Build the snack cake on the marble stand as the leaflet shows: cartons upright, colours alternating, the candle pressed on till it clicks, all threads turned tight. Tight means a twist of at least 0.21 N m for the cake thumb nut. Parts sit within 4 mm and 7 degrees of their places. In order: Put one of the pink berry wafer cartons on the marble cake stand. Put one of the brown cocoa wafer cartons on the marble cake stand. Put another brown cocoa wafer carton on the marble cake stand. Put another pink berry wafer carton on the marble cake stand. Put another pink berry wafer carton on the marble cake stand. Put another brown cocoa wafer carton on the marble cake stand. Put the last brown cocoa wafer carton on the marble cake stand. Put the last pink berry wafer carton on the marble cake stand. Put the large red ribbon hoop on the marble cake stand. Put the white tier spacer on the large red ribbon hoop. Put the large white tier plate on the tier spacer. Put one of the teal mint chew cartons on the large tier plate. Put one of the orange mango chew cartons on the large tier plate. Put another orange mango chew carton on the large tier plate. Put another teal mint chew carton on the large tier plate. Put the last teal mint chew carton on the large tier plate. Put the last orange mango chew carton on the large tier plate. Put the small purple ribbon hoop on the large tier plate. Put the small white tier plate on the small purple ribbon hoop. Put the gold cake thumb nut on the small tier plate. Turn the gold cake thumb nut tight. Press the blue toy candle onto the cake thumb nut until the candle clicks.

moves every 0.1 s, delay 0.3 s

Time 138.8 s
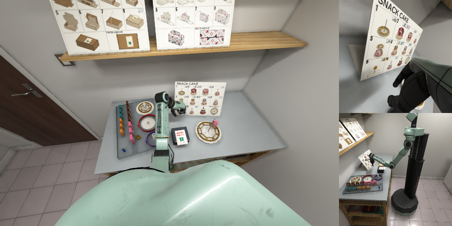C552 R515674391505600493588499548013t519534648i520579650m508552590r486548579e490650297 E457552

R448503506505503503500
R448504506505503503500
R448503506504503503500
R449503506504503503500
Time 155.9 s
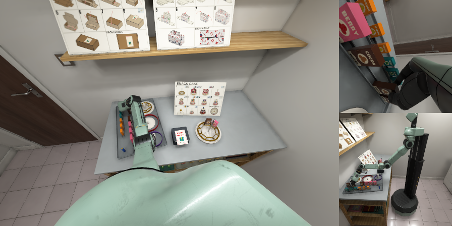C552 R408687418492576564403509477004t520540648i522573650m508553585r486548576e469636311 E457552

R546479507500503500500m500500496r500501497
R547482505499503500500
R549483504499503500500m500500497r500501497
R550485503m500501498
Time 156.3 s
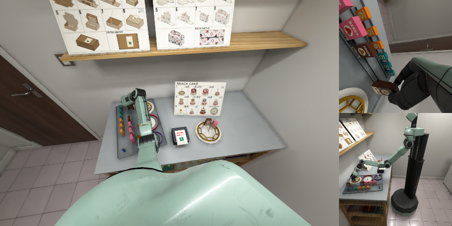C552 R421673421493576565403509479004t520540648i522573650m508553581r486549572e475637312 E457552

R550487502500502500500
R550488500500503500500m500501499r500502499
R551488498499503500500
R551489497499503500500
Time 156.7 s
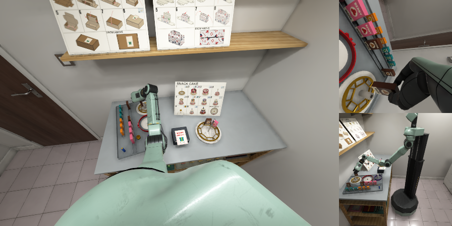C552 R442666422495576565402509482004t520540648i522573650m508553577r486550569e484638312 E457552

R550490496500503500500
R550491495500503500500
R550491494499503500500
R550491493499503500500
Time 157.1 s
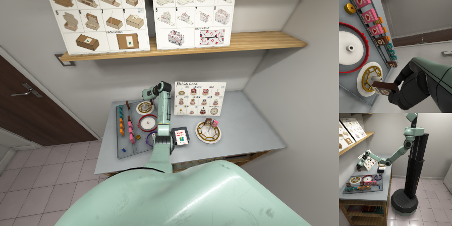C552 R465660422497576565401508486004t520540648i522573650m508554576r486552568e494639312 E457552

R550492492500503500500
R550493490500503499500
R549493488500503499500
R549493488500503500500
